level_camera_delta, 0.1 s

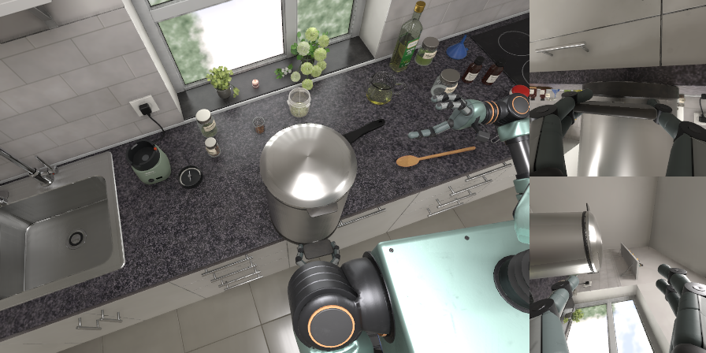R 339 679 483, -97 -16 -18, 16 -99 3, 110, tips 0 -64 145, 12 63 147, -12 63 147. L 74 1052 264, 1 40 92, -100 0 1, 80, tips 0 50 145, 12 -42 145, -12 -53 146. Camera 1088, -8 89 45, 100 9 0

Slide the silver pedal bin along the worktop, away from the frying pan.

R500500500500500500499t500501500i500500500m500500500 L476499497499494500485t500463493i500527497m500538495
